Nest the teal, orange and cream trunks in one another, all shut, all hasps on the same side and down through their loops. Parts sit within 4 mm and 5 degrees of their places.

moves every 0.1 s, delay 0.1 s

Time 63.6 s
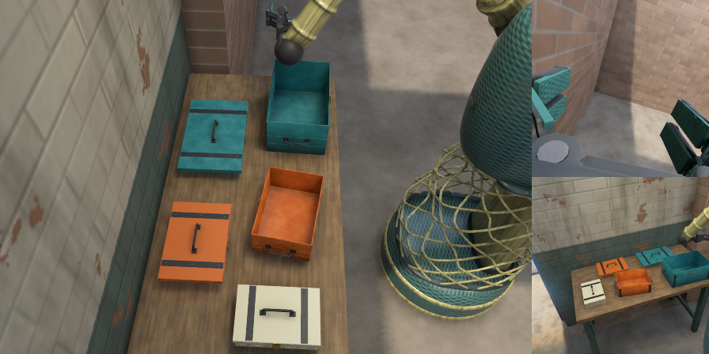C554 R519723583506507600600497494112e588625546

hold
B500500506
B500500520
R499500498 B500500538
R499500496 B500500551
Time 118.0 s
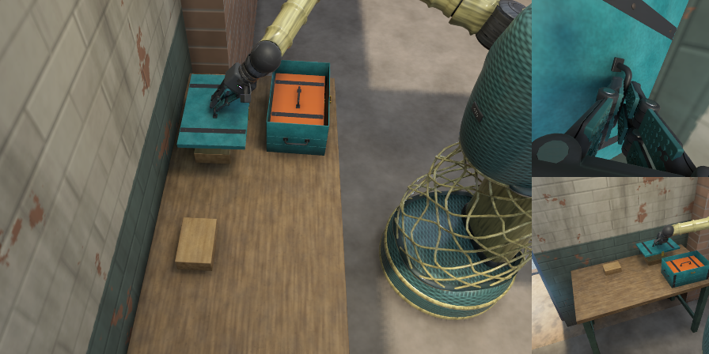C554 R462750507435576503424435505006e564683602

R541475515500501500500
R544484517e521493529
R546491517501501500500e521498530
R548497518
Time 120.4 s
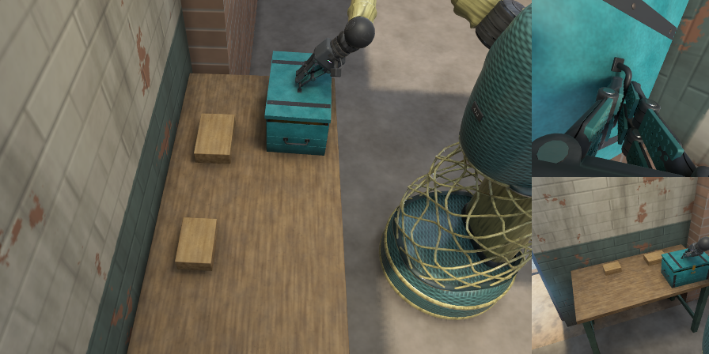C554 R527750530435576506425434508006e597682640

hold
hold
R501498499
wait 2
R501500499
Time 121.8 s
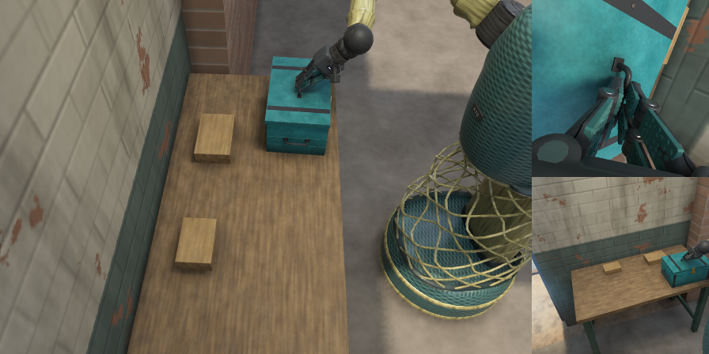C554 R527755530435576506425435508006e596685640

R501504500
hold
R501500499
hold
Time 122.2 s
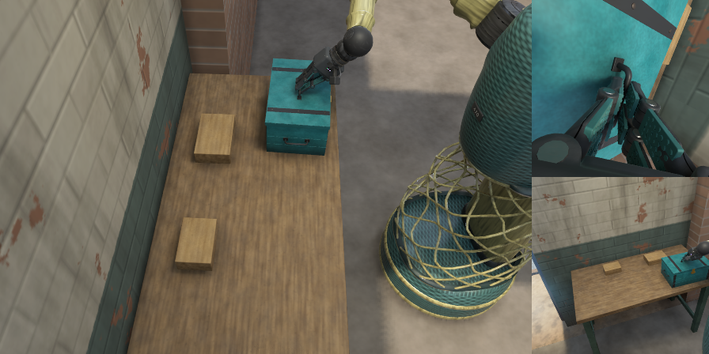C554 R528756530435576506425434508006e595685640

hold
R500499500
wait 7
R500500499500500500511
hold
hold
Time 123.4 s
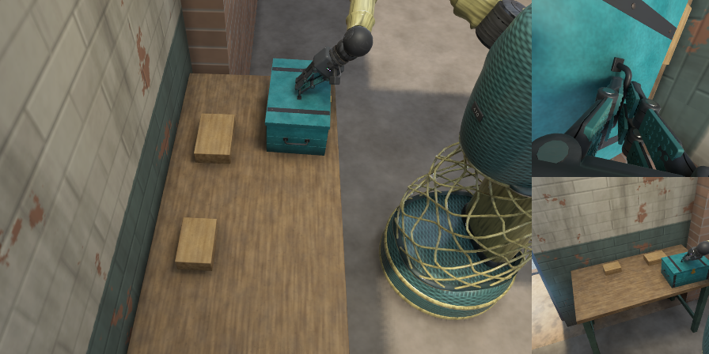C554 R528756530435576506425435508012e595685640

R501500500
R502498500
R506493499
R510487498
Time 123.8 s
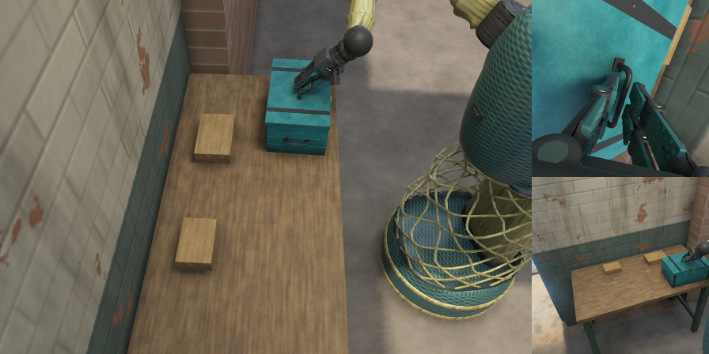C554 R528756530435576506425435508017e596685640

R513484498
R513484499
R507490499
hold
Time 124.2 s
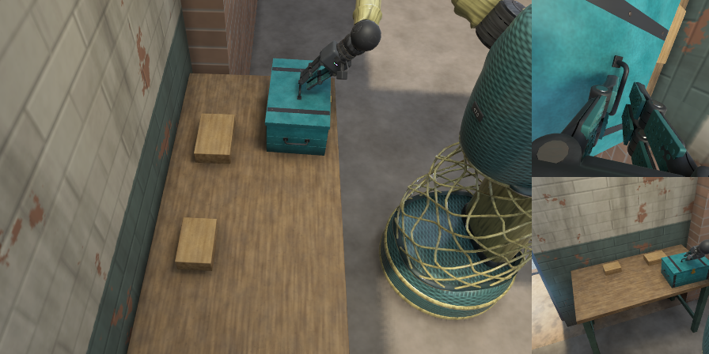C554 R533750529435576505425434508017e598682641

hold
R500500500
R502496500500500500540
R505484499500500500540
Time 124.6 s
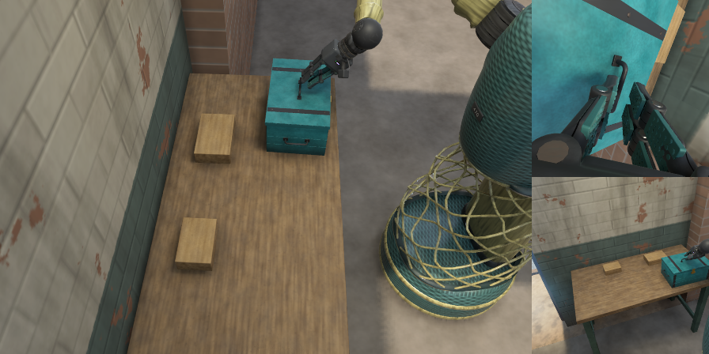C554 R533749529435576506425435508017e598682641

R507471499500500500540
R509462499501500500538
R510459499e508486501
R510458498
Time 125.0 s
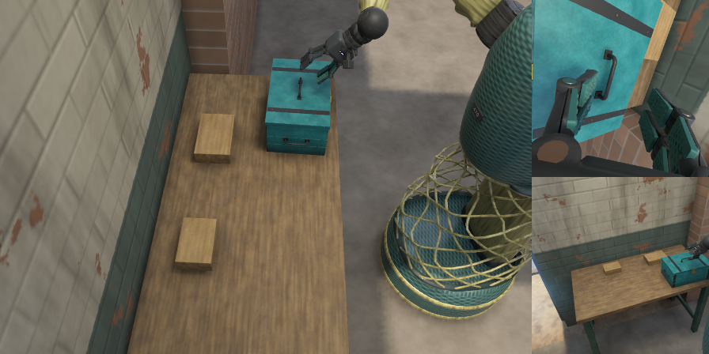C554 R536738529435576506425434508067e601677641

R509461499
R508469499
R506478499
R502489499
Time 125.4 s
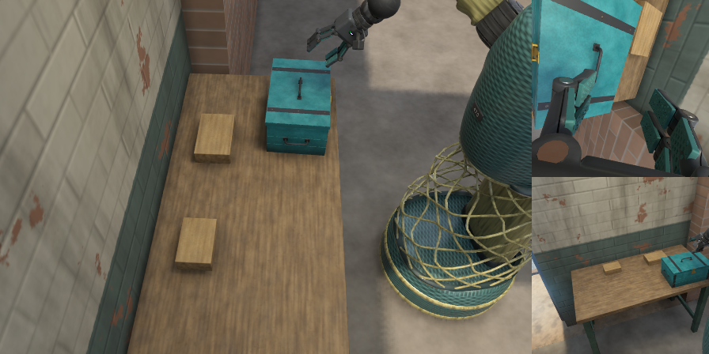C554 R540722529435575506425434508067e605671642

hold
hold
hold
hold
